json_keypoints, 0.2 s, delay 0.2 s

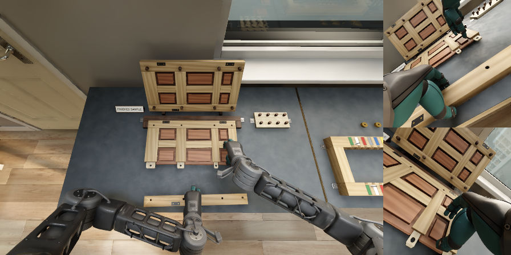R 371 -160 56, 1 0 -100, 100 -1 1, 56, tips 15 9 124, 24 80 126, 7 80 125, -10 42 58. L 181 -17 19, 1 0 -100, -100 -2 -1, 39, tips 15 -19 124, 24 -73 126, 6 -73 126, -10 -40 66. Base. Head 0 69. Camera 216 0 785, 36 0 -93, 0 -100 0
{"right": {"points": [369.3, -159.7, 176.4, 332.7, -159.3, 55.9, 409.1, -160.1, 57.0], "thumb": [14.6, 8.9, 124.4], "index": [23.7, 80.3, 125.7], "middle": [6.7, 80.4, 125.3], "ring": [-9.9, 41.6, 57.8]}, "left": {"points": [179.8, -16.1, 139.2, 151.0, -17.3, 19.0, 210.3, -15.9, 19.4], "thumb": [14.8, -18.8, 124.3], "index": [23.6, -73.2, 125.6], "middle": [6.0, -73.3, 125.5], "ring": [-9.9, -40.4, 65.6]}, "base": [0.0, 0.0, 0.000], "head": [-0.001, 1.200]}

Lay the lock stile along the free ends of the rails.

{"right": {"points": [358.6, -230.2, 201.7, 321.0, -229.6, 81.7, 396.5, -230.6, 81.8], "thumb": [15.0, 11.3, 124.4], "index": [23.6, 82.0, 125.7], "middle": [6.6, 82.5, 125.2], "ring": [-9.9, 40.5, 65.1]}, "left": {"points": [179.4, -16.5, 139.1, 160.1, -17.4, 19.0, 200.1, -16.5, 19.2], "thumb": [17.8, -48.5, 115.0], "index": [22.2, -58.1, 121.7], "middle": [6.0, -58.7, 120.2], "ring": [-9.9, -40.4, 63.1]}, "head": [0.000, 1.200]}
